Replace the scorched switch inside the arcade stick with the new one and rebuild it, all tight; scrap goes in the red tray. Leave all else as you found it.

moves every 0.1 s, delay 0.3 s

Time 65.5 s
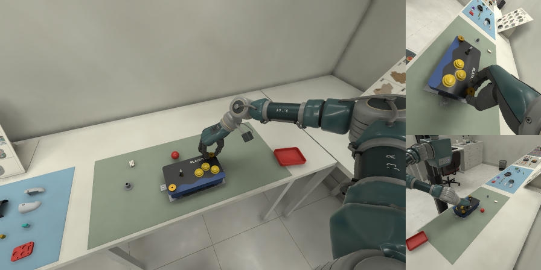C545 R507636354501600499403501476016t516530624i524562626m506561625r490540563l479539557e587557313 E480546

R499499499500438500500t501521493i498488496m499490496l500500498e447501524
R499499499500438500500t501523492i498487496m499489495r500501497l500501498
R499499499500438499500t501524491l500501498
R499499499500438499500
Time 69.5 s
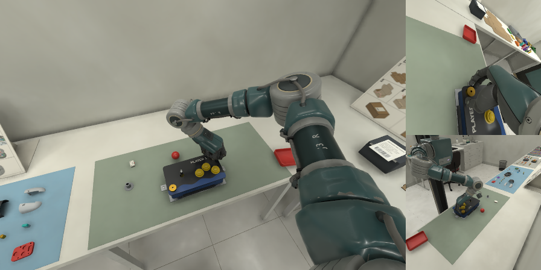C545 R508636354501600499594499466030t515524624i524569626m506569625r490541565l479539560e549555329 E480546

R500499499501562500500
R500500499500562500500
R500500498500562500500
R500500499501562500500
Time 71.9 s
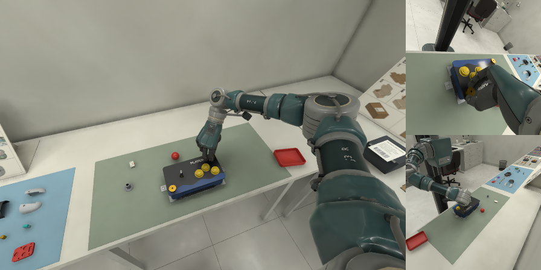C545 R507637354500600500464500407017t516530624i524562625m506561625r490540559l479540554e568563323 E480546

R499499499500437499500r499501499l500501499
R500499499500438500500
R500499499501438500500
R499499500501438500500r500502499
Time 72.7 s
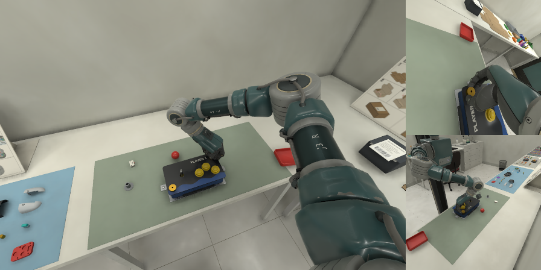C545 R507635354501600499598499482017t515530624i524562625m506561625r490542556l478541551e549555329 E480546

R499499499500438500500
R499499499500438500500e548498484
R499500498500438500500e557509478
R499499499500439500500
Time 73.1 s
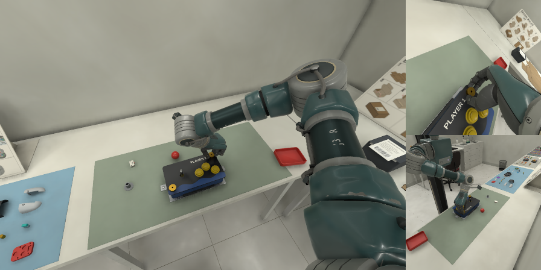C545 R507635354501600499576500565017t515530624i524562625m506561625r490543556l478542551e556548327 E480546

R500499499500439500500
R499499499500439500500
R499499498500448501500e533503476
R500499498500460501500t501512497i499492498m500494498e524508482
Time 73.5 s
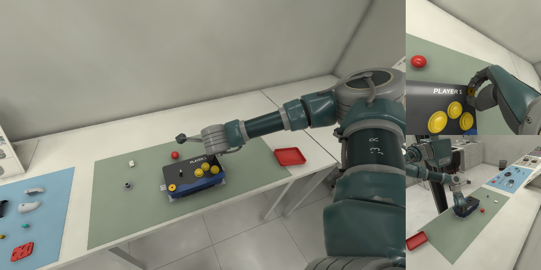C545 R507635354502600498500502600017t515530624i524562625m506561625r490543556l478542551e576548319 E480546

R500499499500477501500t500505499i500497499m500498499
Rt500499500i500501500m500501500e506509495
R499500499500510500500t500499500
R500500499500526500500t500499500i500502500m500502500
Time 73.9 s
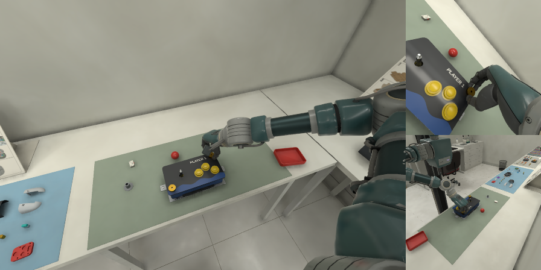C545 R507636353501600499437501578017t515530624i524562625m506562625r490543556l478542551e590549310 E480546

R499500499500541500500t500498500i500502500m500502500e485508513
R499500499500552500500t500496500i500504500m500504500
R498499499501559499500t500497500m500503500
R499500499501562499500t500499500i500503500m500503500r500498502l500499502e454509529
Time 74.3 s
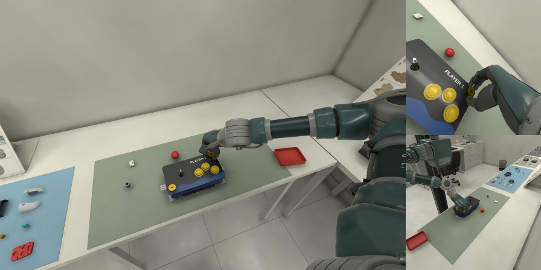C545 R507635354501600499454502589022t514528624i524564625m506564625r490543556l478542551e591552310 E480546

R499500499501563499500t501500500r500498506l500499503
R500499499500563499500r500500505l501497504
R500499498500562499500r500500503l501499505e455513517
R500500498500562499500r500500502e455499515
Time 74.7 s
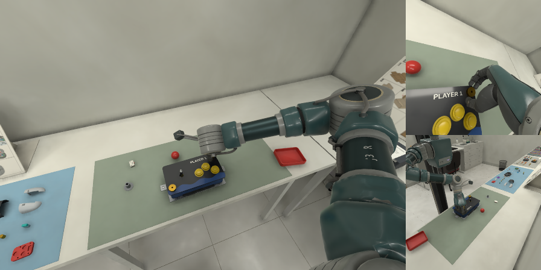C545 R507636354500600499534501594028t514525624i524568625m506568625r490541557l478541552e577556319 E480546

R499500498499562499500r500500502l500500503e455483513
R499498499500562499500r500500502
R499498499500563499500r500500502e472490506
R500501498500562500500r500500502l500500501
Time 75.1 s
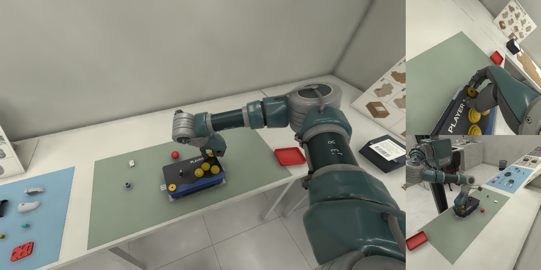C545 R507635354500600500594500534029t515525624i524569625m506568626r490541562l479539558e559558327 E480546

R499497501501562500500e493503501
R500499499500562500500r500499501
R500499499500562500500r500499501
R500500499500562500500
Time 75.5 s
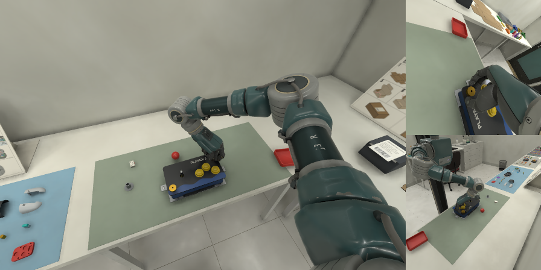C545 R507636354501600500586499449029t515525624i524569625m506568626r490541565l478539559e548556329 E480546

R500499499501562500500
R500499499501561500500
R500499499501561501500
R500499499501562501500
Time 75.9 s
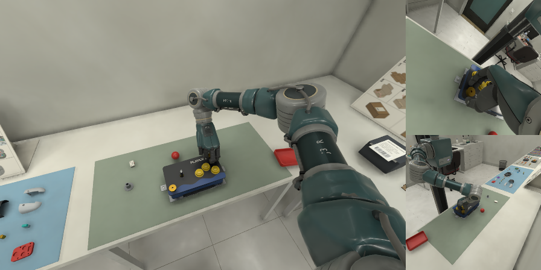C545 R507636354501600499515499401029t515525624i524569625m506568626r490540566l478539560e553560328 E480546

R500499499501562500500
R500500498501561500500t500501500i500498500m500498500
R499500498501553501500t500505500i500495500m500495500
R499499498501541501500i500495500m500495500
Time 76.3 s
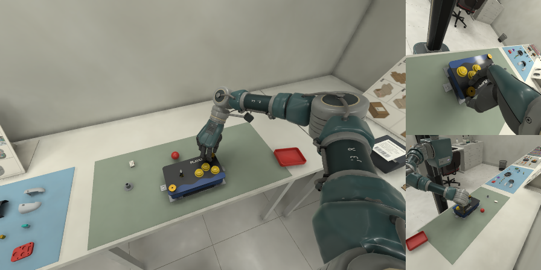C545 R507636354502600499434501425029t515525624i524569625m506568626r490540566l478539560e571562322 E480546

R498498498501525501500t500504500i500495500m500495500
Rt500504500i500494500m500499500
Rt500502499i499498499m500498499
Rt501509498i499497499m500496498r500500498l501500498
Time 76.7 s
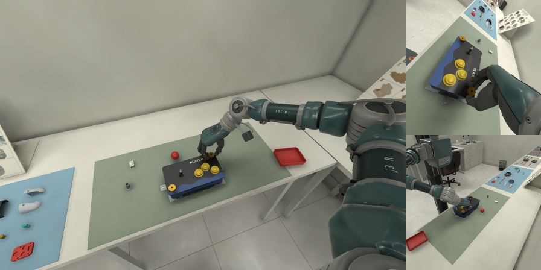C545 R507636354501600499401501484021t515529624i524564626m506564626r490540566l478539560e587560313 E480546

Rt501511497i499497498m500495498r500500497
R499500499500489500500t501511497i499496498r500500497l501501497
R499500499500475500500t501511497i499495498r500500497
R499500499500459499500t501511497m500495498r500500497l501500498
R499499498500447499500t500512497i499494499r500500497l500500498e460506525
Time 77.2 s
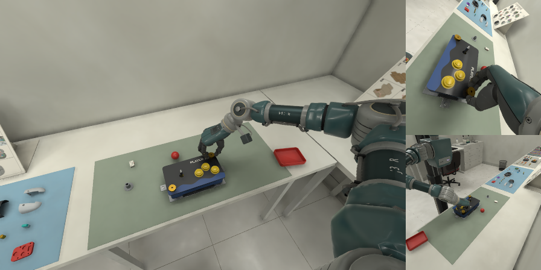C545 R507636354501600499401501488018t515530624i524563625m506562625r490540564l479539558e588559311 E480546

R499499498500440500500t500513496i499493498m500494497r500500497l500500498
R499499498500438500500t501515495i499492498l500500498
R499499498499438500500m500494498r500501497l500501498
R499499498499438499500l500501498e451497516
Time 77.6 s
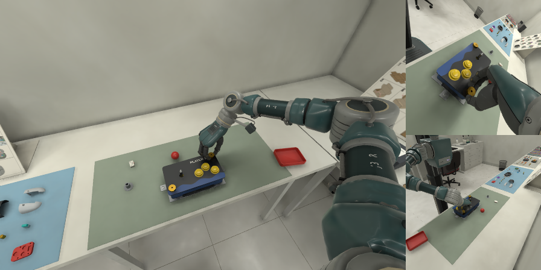C545 R507636354501600500420501441017t516530624i524563625m506562625r490540561l479540555e578561318 E480546

R500499498500437499500t500515495
R500499498500437499500r499501499l500501499
R500499498500438499500
R499499499501438499500e478479505
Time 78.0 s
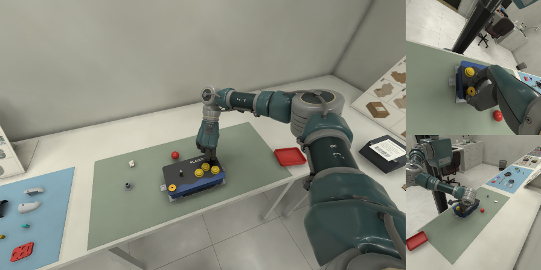C545 R507635354500600499494499400017t516530624i524562625m506562625r490541557l479541552e559562326 E480546

R500499499501437500500r500502499
R500499499500437500500
R500499499500438499500e503481499
R500499499501438499500
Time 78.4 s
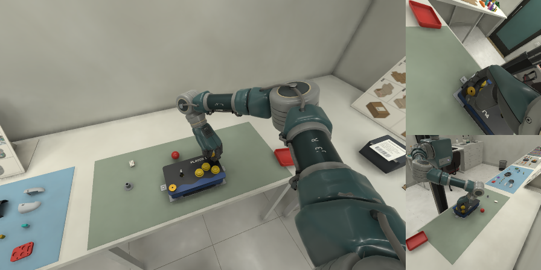C545 R507635353500600499573499431017t516531624i524563625m506562625r490542557l478542551e548557329 E480546

R500499499500438500500e523487495
R500499500500438500500
R500499500500438500500
R499499499500438500500e547499485
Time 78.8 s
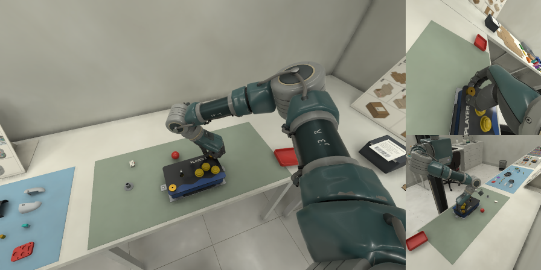C545 R508636354501600499599499513017t516531624i524563625m506562625r490543556l478542551e549549329 E480546

R499499499500439500500e557508479
R500499499500439501500e562513472
R500499499500438501500
R499499499500439500500
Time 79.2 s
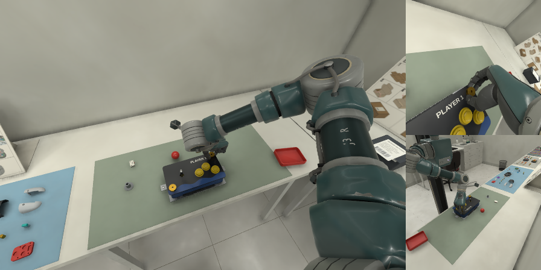C545 R507635354502600499553500585017t515530624i524562625m506562625r490543556l478542551e564546325 E480546

R499499499500447500500e533501476
R499499499500458501500t499513497i499494498m500495498e523507482
R499499499500475501500t500505499i499497499m500498499e516508488
Rt501500500i500501500m500500499
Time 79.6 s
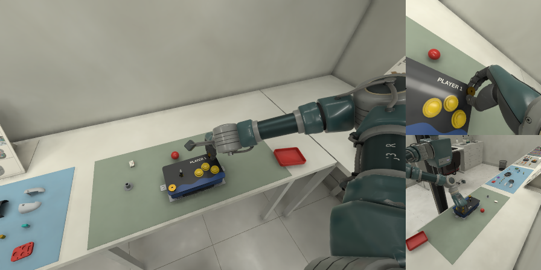C545 R507636353502600499470502595017t516531624i524562625m506562625r490543556l478542551e585548314 E480546

R499500499500508500500t501499500i500501500m500501500e502511499
R499499499500524500500t500499499i500502500m500502500
R500500498500540500500t500499499i500503500m500502500e488509511
R500500499500552500500t500497500i500504500m500503500
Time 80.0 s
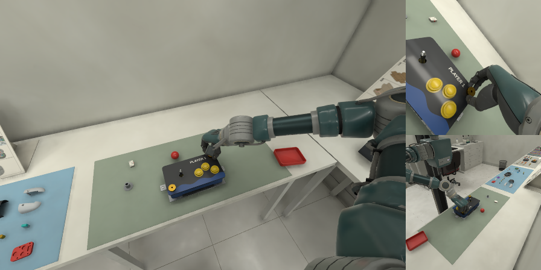C545 R507635353501600499435501576019t515529624i524563625m506563625r490543556l478542551e591550309 E480546

R499500500501559499500m500503500
R499499499501561499500t500499500i500502500m500503500r500499502l500499501e452507530
R499499499501562499500t500499500r500497503
R500499499501563499500r500497504l501498505
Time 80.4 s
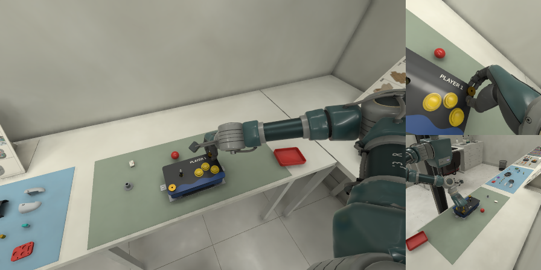C545 R507636354501600498479502598024t515527623i524566625m506566625r490543556l478542551e587554313 E480546

R500500498500563499500t500499501r500499506l500500504
R499500498499562499500r500500505l500499503e455499515
R499500498499562499500r500499503l500500502e454479514
R499498499500562499500i499500500r500500502
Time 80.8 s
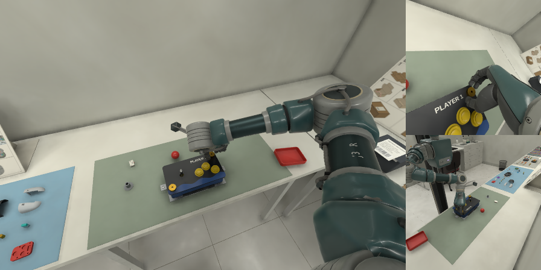C545 R507635354500600499561500579028t515526624i524568625m506569625r490540559l478540553e568558324 E480546

R500498500501562499500r500500502l501500502e472492506
R501499500500562500500
R499498500500562500500
R500500498500562500500l500500501
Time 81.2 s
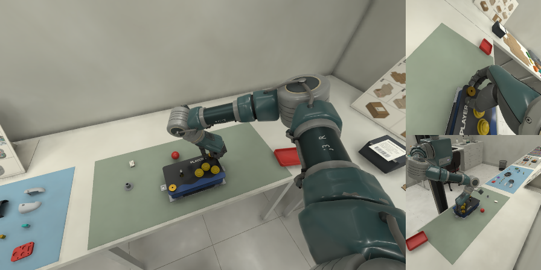C545 R507636354501600500600499504029t515525625i524568625m506569625r490540564l478540557e552556328 E480546

R500499499500562500500e513510497
R500499499500562500500
R500499499501562500500
R500500499501561500500
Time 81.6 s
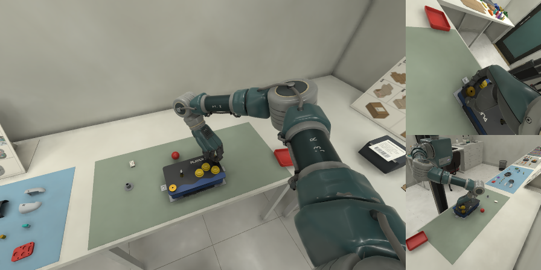C545 R507636354501600499566499425029t515525625i523568625m506569625r490540566l479539559e549559329 E480546

R501500499501561500500
R500499499501562500500
R500499498501562500500
R499499498501561501500t500502500i500499500m500499500
